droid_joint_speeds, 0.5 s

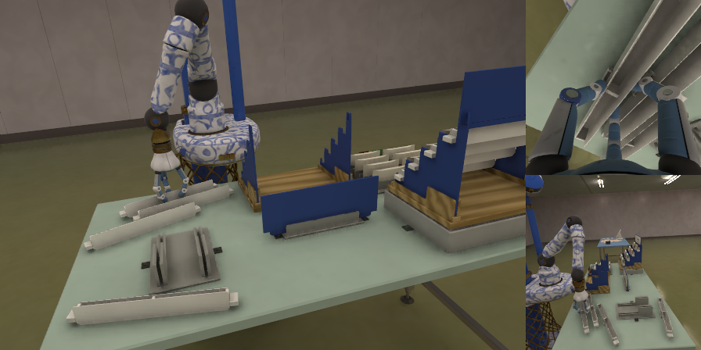R joints 1 40 -36 136 68 24 -115, 316 -173 31, 0 0 -100, 95 31 0, 39, tips 0 -20 150, 26 17 146, -26 18 147. Torso joints 522. Base. Camera 1435 -126 492, -91 22 -36, 26 96 -7

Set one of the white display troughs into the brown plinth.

[-0.56, -0.35, -0.67, 0.01, -0.73, 0.36, 0.64, 0.83, 0.000, 0.000, 0.000, 0.000, 0.000, 0.000, 0.000, 0.000, 0.000, 0.001, 0.000, 0.000, 0.000]
